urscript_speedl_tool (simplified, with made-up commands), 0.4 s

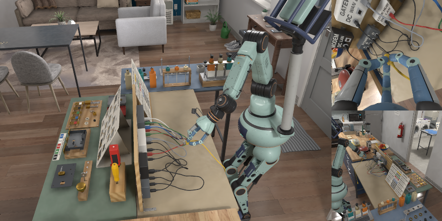R 100 892 1032, -66 74 -15, 70 67 25, 6, tips 0 -5 145, 13 7 146, -12 7 146. Base. Camera 1965, -1 57 82, 100 2 0

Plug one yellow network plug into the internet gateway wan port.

speedl(in_tool([0.056, -0.203, 0.146, 0.19, 0.13, 0.31]), a=5)
rq_move(255)
set_thumb([0.000, 0.000, 0.000])
set_index([0.000, 0.000, 0.000])
set_middle([0.000, 0.000, 0.000])
set_base([0.000, 0.000, 0.000])
